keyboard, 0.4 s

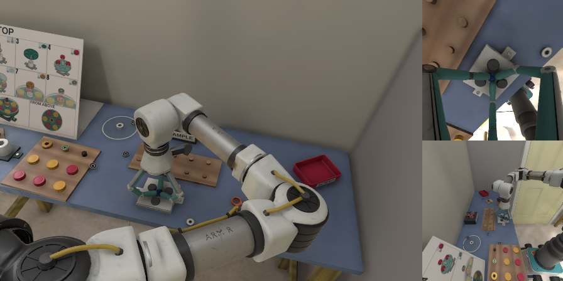R -87 776 542, 0 100 -1, -11 -1 -99, 13, tips 0 -13 166, 11 7 167, -11 6 167. Base. Camera 1573, 6 70 71, 100 -8 0

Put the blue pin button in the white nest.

> f2 x13
